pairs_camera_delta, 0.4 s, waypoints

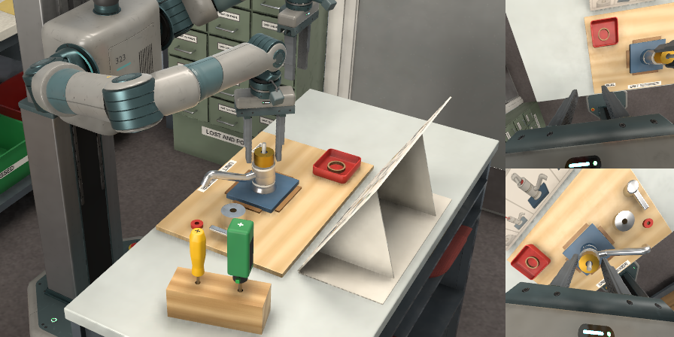R 25 -30 1932, -1 83 55, -99 7 -12, 57. L 107 -245 2082, -1 84 55, -49 47 -73, 58. Camera 1150, 1 -83 -55

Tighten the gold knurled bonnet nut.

R: position x=+0 y=+0 z=+0 rotation rx=+0.5 ry=-51.5 rz=-33.5 | L: position x=+0 y=+0 z=+0
